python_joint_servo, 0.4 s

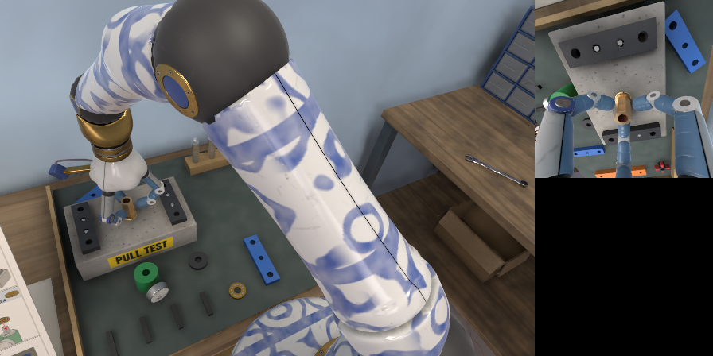R joints -34 40 -15 93 13 49 56, 523 198 875, 0 0 -100, 74 -67 0, 28, tips 0 -22 133, 19 11 133, -20 11 133. Torso joints 517. Base. Camera 42 229 1453, 56 -40 -73, -47 -88 11
arm.servo_j([-0.595, 0.693, -0.266, 1.630, 0.223, 0.849, 0.975])
arm.gripper.move(0.028)
arm.move_thumb(0.000, -0.022, 0.133)
arm.move_index(0.019, 0.011, 0.133)
arm.move_middle(-0.020, 0.011, 0.133)
torso.move(0.517)
base.move(0.000, 0.000, 0.000)

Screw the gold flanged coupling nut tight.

arm.servo_j([-0.442, 0.684, -0.052, 1.621, 0.042, 0.845, 0.241])
